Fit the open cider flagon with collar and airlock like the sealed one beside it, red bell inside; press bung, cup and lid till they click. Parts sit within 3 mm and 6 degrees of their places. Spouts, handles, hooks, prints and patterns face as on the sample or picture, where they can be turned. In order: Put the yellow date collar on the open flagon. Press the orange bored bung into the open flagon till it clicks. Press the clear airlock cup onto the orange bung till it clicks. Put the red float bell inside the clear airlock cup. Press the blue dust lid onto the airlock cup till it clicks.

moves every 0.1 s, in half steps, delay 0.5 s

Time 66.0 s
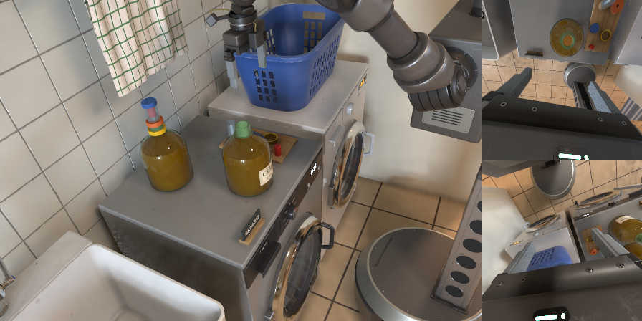C539 R587601528500600500439500421110e642534566 L493613474500600500561500579110e540548432

hold
B500500503
B501500511
B503500522
L499500496 B505500533
B506500544
R497500497 B507500554
B509500562
L502500498 B510501568
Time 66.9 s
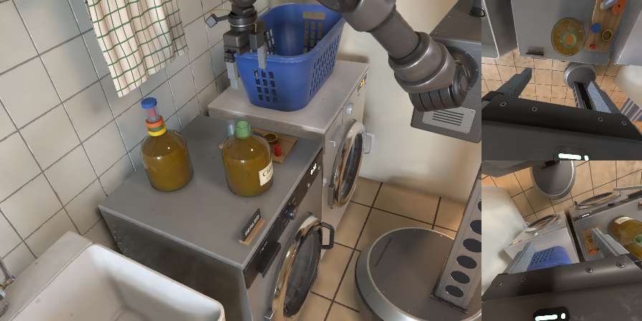C539 R586601526500600500441500419110e639534566 L494613470500600500559500581110e541548429

L502500498 B510501575
B510501579
B511501581
B511501582
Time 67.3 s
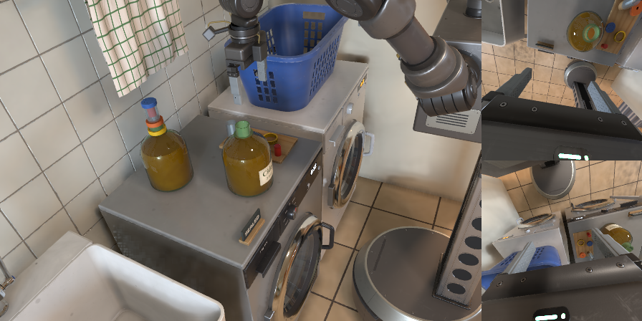C539 R579601519500600500452500413110e630534565 L495613451500600500548500588110e546548419

B511501583
B511501579
L502498502 B511501576
B510501571
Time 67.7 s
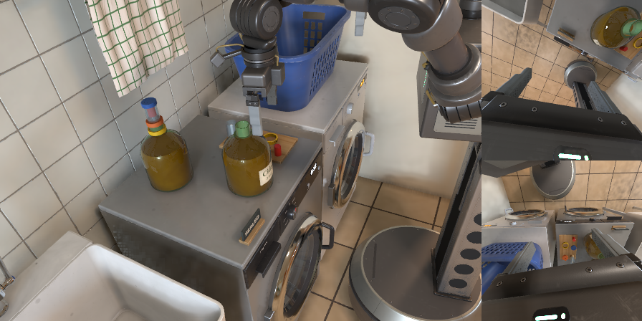C539 R569601501500600500475500403110e605534558 L504613415500600500525500597110e564548394

B509501565
B508501557
L500498502 B506500548
B505500538
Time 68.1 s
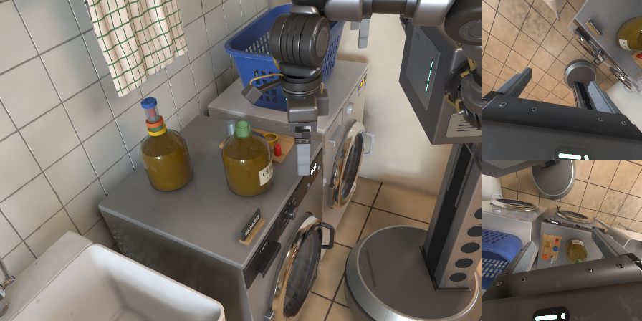C539 R565601485500600500495500400110e590534550 L519613387500600500505500600110e579548381

L499498504 B504500527
B502500517
R499500504 L495500505
hold
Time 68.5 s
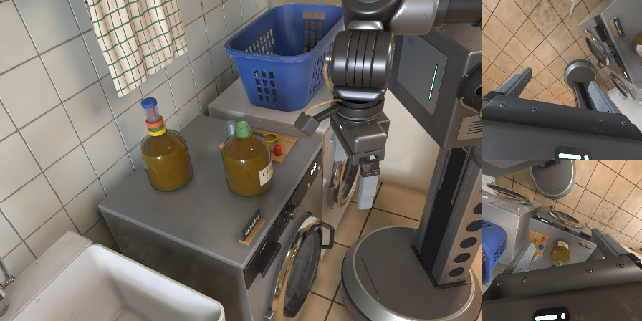C539 R563601471500600500514500401110e576534539 L537613366500600500486500599110e598548371

hold
hold
hold
R497506503500502500500
